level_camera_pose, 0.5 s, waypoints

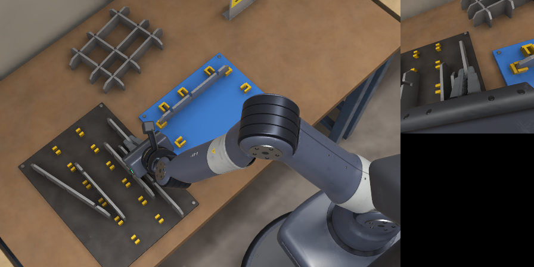R -183 1319 584, -53 61 59, 74 0 67, 6. Base. Camera 2209, -1 91 42, 100 1 0
R454830396447561559574500567006 B500500500

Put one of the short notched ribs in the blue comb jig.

R455819396447561559574500567000
